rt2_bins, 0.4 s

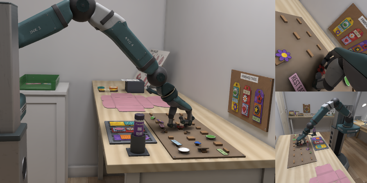R 155 -669 2, -4 -1 -100, 18 -98 0, 18, tips 17 23 106, 17 70 108, 6 43 74. Base. Camera -951 -278 343, 97 -19 -17, -18 -98 4

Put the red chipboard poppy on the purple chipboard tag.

0 128 128 128 128 128 128 229 129 132 128 129 121 128 128 128 128 128 128 128
